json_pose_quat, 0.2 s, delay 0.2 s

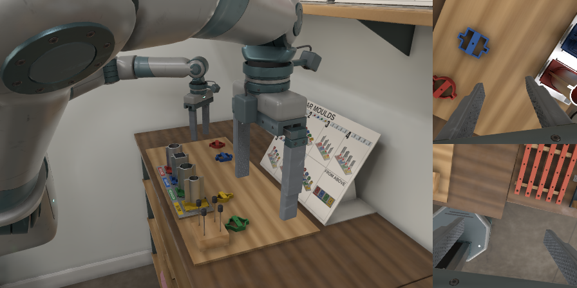R 454 -361 342, 0 0 -100, 0 -100 0, 128. L 650 400 122, -1 -1 -100, -84 -54 2, 66. Base. Camera 187 -776 638, 38 83 -41, 91 -42 -2
{"right": {"position": [0.454, -0.361, 0.342], "rotation": [0.000, -1.000, 0.000, 0.001], "gripper": 0.128}, "left": {"position": [0.650, 0.400, 0.122], "rotation": [0.008, 0.878, -0.479, -0.001], "gripper": 0.066}, "base": [0.000, 0.000, 0.000]}

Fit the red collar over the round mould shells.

{"right": {"position": [0.455, -0.361, 0.342]}, "left": {"position": [0.730, 0.466, 0.081], "rotation": [-0.001, 0.958, -0.286, 0.000]}}
